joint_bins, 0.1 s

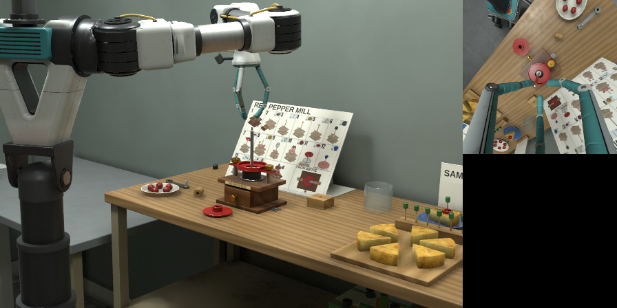R joints 100 57 -93 100 94 -99 53, 573 -364 276, -4 -7 -100, 98 -18 -2, 36, tips 0 -24 200, 21 13 200, -21 12 200. Torso joints 509. Base. Camera -1251 -803 566, 94 25 -21, 26 -96 1

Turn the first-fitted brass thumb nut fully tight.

127 130 129 129 128 129 113 52 128 128 128 128 128 128 128 128 128 128 128 128 128
